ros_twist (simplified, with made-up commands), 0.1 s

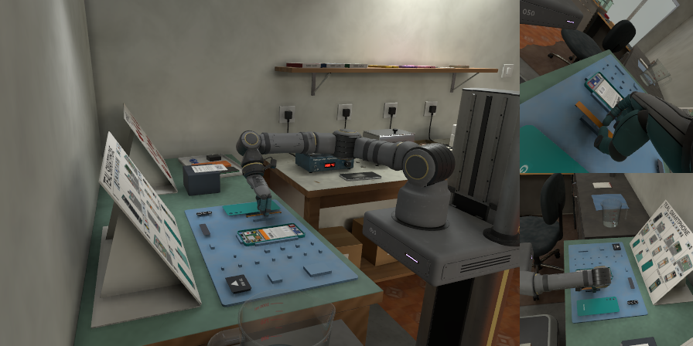R 463 -166 22, 0 3 -100, 3 100 3, 0, tips 14 31 90, 16 46 92, 5 36 57. Base. Camera 804 749 452, -32 -90 -30, -94 33 1

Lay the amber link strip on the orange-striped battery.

twist: {linear: {x: 0.000, y: 0.000, z: 0.000}, angular: {x: 0.00, y: 0.00, z: 0.00}}
gripper: {position: 0.000}
thumb: {thumb_x: 0.000, thumb_y: 0.000, thumb_z: 0.000}
index: {index_x: 0.000, index_y: 0.000, index_z: 0.000}
middle: {middle_x: 0.000, middle_y: 0.000, middle_z: 0.000}
cmd_vel: {linear: {x: 0.000, y: 0.000}, angular: {z: 0.00}}
